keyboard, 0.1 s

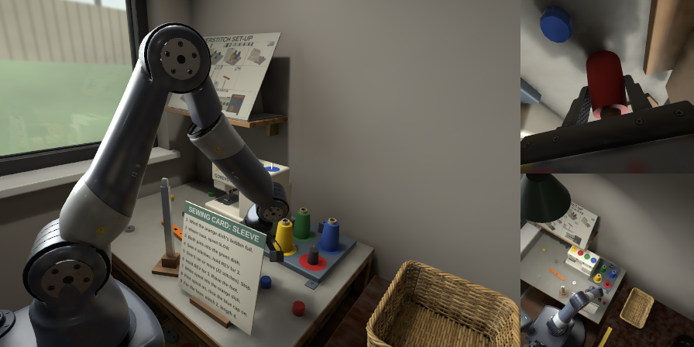R -47 469 626, -37 90 23, -53 0 -85, 49. Base. Camera 520, 1 33 94, 100 -4 0

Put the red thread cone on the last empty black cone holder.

> d1 r6 s1 x6
